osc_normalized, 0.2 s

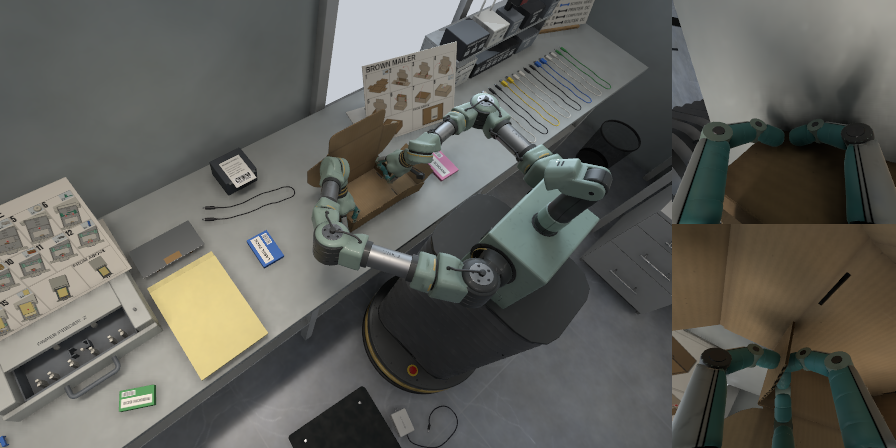R 514 -41 49, 41 -3 -91, 8 100 0, 1, tips 0 -13 132, 3 2 133, -8 3 133. L 444 213 11, -44 4 -90, 82 44 -38, 11, tips 0 15 129, 11 -3 128, -12 -9 129. Base. Camera 102 771 1190, 28 -40 -87, -67 -73 12

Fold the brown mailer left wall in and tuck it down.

[0.000, 0.000, 0.000, 0.000, 0.000, 0.000, 1.00, 0.000, -0.008, 0.001, 0.008, 0.000, 0.007, -0.007, 0.007, 0.008, -0.001, 0.002, -0.017, 0.000, 0.000, 0.000, 0.85, 0.000, 0.000, 0.000, 0.000, 0.000, 0.000, -0.007, -0.004, 0.001, 0.000, 0.000, 0.000]
